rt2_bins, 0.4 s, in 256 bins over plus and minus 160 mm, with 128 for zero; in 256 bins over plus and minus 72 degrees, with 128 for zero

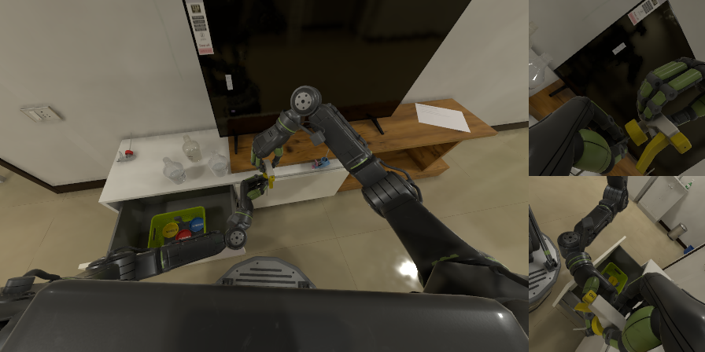R 438 5 690, 0 0 -100, -38 92 -1, 18, tips 15 28 124, 21 62 125, 4 60 126, -13 57 122, -28 63 109. L 438 4 625, 59 -80 10, -80 -60 -8, 0, tips 15 -40 123, 21 -50 125, 4 -46 123, -13 -46 121, -28 -48 109. Base. Camera 93 3 1139, 57 2 -82, 4 -100 0

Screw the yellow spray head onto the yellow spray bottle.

0 128 128 128 128 128 128 255 129 144 124 128 123 126 128 123 126 128 129 127 128 127 128 128 128 128 128 128 128 255 128 128 128 128 128 128 128 128 128 128 128 128 128 128 128 128 128 128
